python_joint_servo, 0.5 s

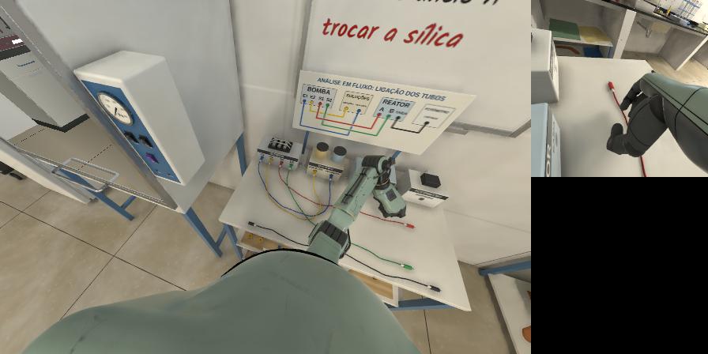R joints 20 37 70 -40 -104 105, 642 -351 45, 23 -16 -96, -65 -76 -3, 19, tips 22 30 129, 23 83 131, 8 53 89, -13 48 80. Torso joints 583. Base. Camera 101 25 756, 58 21 -79, 34 -94 0
arm.servo_j([0.348, 0.651, 1.227, -0.693, -1.810, 1.839])
arm.gripper.move(0.019)
arm.move_thumb(0.022, 0.030, 0.129)
arm.move_index(0.023, 0.083, 0.131)
arm.move_middle(0.008, 0.053, 0.089)
arm.move_ring(-0.013, 0.048, 0.080)
torso.move(0.583)
base.move(0.000, 0.000, 0.000)

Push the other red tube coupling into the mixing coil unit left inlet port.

arm.servo_j([0.469, 0.766, 0.945, -0.711, -1.723, 2.009])
arm.gripper.move(0.018)
arm.move_middle(0.007, 0.053, 0.089)
